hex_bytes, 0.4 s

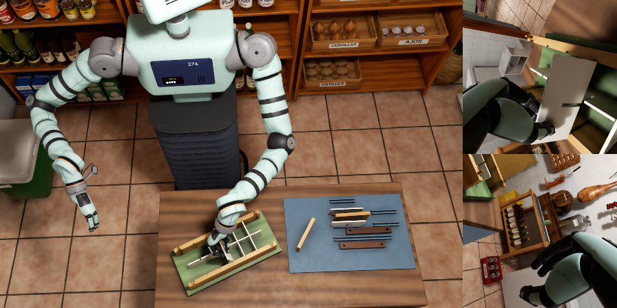R -500 1284 418, -14 91 -39, 59 -24 -77, 24, tips 13 21 105, 18 57 105, 3 57 105. L -77 1351 340, 37 85 -38, 92 -26 31, 0, tips 13 -33 105, 18 -46 105, 3 -45 105. Base. Camera 1487, -4 89 45, 100 4 0

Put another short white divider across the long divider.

800800800800800800B3E8008008008008008008008008008267E882F7FE7EA7D9FFF800800800800800800800800800800800800
